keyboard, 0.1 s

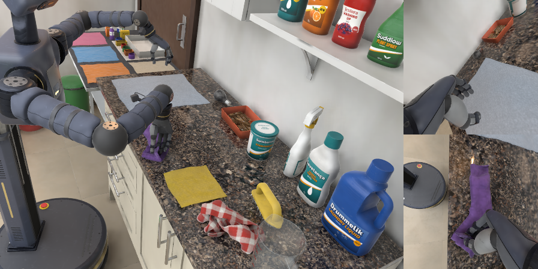R -90 761 982, -10 78 -61, 13 62 77, 0, tips 15 36 125, 21 50 126, 4 50 125, -13 49 122, -28 51 110. L -126 643 1542, 0 100 0, -100 0 -6, 45, tips 15 -17 124, 21 -76 125, 4 -77 125, -13 -77 122, -28 -78 109. Base. Camera 1509, 7 56 82, 99 -12 0

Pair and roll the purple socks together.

R> d1 f1 i4 e1 l1 z16 thumb 0 -4 1 middle 0 1 1 ring 0 3 0 little 0 5 0 L> x1
